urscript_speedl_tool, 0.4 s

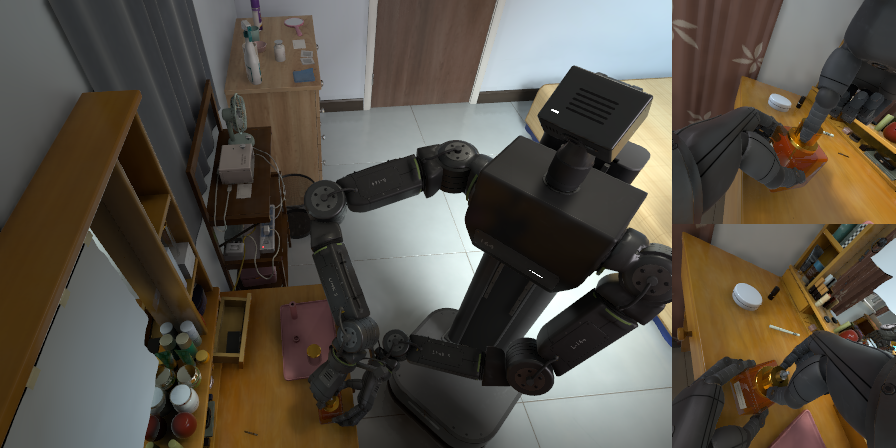R -21 964 311, -1 100 1, -73 0 -68, 15, tips 13 19 105, 13 56 105, 5 37 53, -8 35 47, -18 35 43. L -5 1010 315, -91 40 -12, -13 1 99, 53, tips 13 -10 105, 18 -76 107, 4 -74 106, -10 -75 103, -23 -72 92. Base. Camera 1805, 0 75 66, 100 0 0

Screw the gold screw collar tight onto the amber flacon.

speedl(in_tool([0.003, 0.000, 0.002, 0.02, -0.01, -1.35]), a=5) # right
rq_move(183) # right
set_thumb([0.000, -0.016, 0.000]) # right
set_index([0.000, 0.018, 0.000]) # right
set_middle([0.000, 0.000, 0.002]) # right
set_ring([0.000, 0.000, 0.000]) # right
set_little([0.000, 0.000, 0.000]) # right
speedl(in_tool([0.000, 0.000, 0.000, 0.00, 0.00, 0.00]), a=5) # left
rq_move(135) # left
set_thumb([-0.002, 0.013, 0.007]) # left
set_index([0.001, -0.007, -0.002]) # left
set_middle([0.000, -0.005, 0.000]) # left
set_ring([0.000, 0.000, 0.000]) # left
set_little([0.000, 0.000, 0.000]) # left
set_base([0.000, 0.000, 0.000])
